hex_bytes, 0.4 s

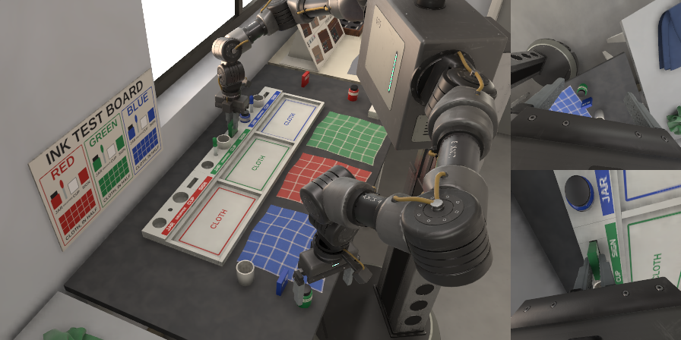R -80 1004 1431, 0 100 0, 91 0 -42, 14. L 146 853 615, 0 100 0, -91 0 -43, 110. Base. Camera 1075, 0 65 76, 100 0 0

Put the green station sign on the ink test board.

80280786D800800800E8F800800800800800800000800800800
